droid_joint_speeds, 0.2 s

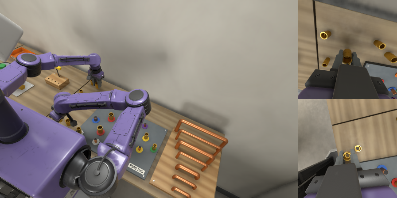R joints 95 1 74 112 -89 -58 46, 284 181 975, 3 44 -90, 100 -7 0, 21. L joints 87 23 74 53 -56 -88 55, 645 206 920, 1 0 -100, 0 -100 0, 29. Torso joints 825. Base. Camera -39 -369 1741, 66 18 -73, 40 -91 14

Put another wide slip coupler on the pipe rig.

[0.09, 0.76, -0.18, 0.55, -0.18, 0.09, -0.02, 1.00, 0.19, 0.07, -0.09, 0.75, -0.05, 0.03, 0.64, 1.00, -0.010, 0.000, 0.000, 0.00]
